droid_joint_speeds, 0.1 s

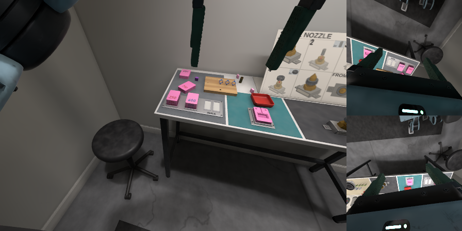R joints 30 129 49 105 -35 113 -134, 298 -313 399, 0 0 -100, 0 100 0, 110. L joints 148 -4 -70 69 -69 115 -98, 427 -66 328, 0 0 -100, 0 100 0, 110. Torso joints 357. Base. Head 6 45. Camera 212 8 409, 70 7 -71, 10 -100 0

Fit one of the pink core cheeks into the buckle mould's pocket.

[0.02, -0.02, 0.00, 0.01, 0.00, 0.01, 0.00, 0.00, 0.01, -0.01, 0.00, 0.00, 0.00, 0.00, 0.01, 0.00, 0.000, 0.301, -0.081, -0.27, 0.00, 0.00]
